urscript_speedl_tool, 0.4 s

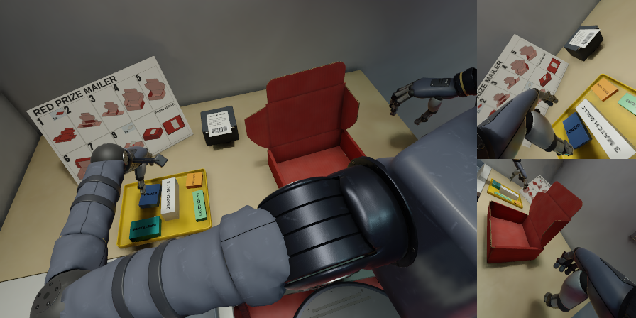R 398 593 631, -22 97 13, -83 -25 49, 52, tips 14 14 125, 21 80 126, 4 81 125, -13 81 121, -27 83 110. L -352 626 518, -15 99 1, 3 2 -100, 86, tips 15 3 125, 23 -98 126, 6 -99 125, -10 -40 66, -21 -39 60. Base. Camera 739, -10 75 66, 99 13 0

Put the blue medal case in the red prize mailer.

speedl(in_tool([0.000, 0.000, 0.000, 0.00, 0.00, 0.00]), a=5) # right
rq_move(118) # right
set_thumb([0.000, 0.000, 0.000]) # right
set_index([0.000, 0.000, 0.000]) # right
set_middle([0.000, 0.000, 0.000]) # right
set_ring([0.000, 0.000, 0.000]) # right
set_little([0.000, 0.000, 0.000]) # right
speedl(in_tool([-0.038, 0.010, 0.013, -0.02, -0.04, 0.01]), a=5) # left
rq_move(26) # left
set_thumb([0.000, 0.020, -0.005]) # left
set_index([0.000, -0.008, -0.003]) # left
set_middle([0.000, -0.007, 0.000]) # left
set_ring([0.001, 0.000, 0.003]) # left
set_little([-0.001, 0.000, 0.000]) # left
set_base([0.000, 0.000, 0.000])
